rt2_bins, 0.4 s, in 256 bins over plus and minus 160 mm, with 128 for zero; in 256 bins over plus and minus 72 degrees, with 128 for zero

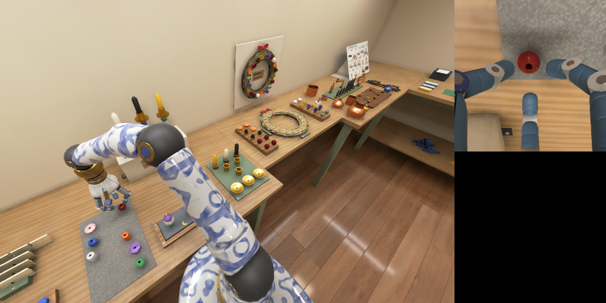R 560 228 61, 1 0 -100, 50 87 1, 38, tips 0 -27 146, 23 13 147, -23 13 147. Base. Camera 6 102 682, 58 -43 -69, -60 -80 0

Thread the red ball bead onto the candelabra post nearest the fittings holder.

0 128 128 100 128 128 128 187 128 128 128 128 128 128 128 128 128 128 128 128
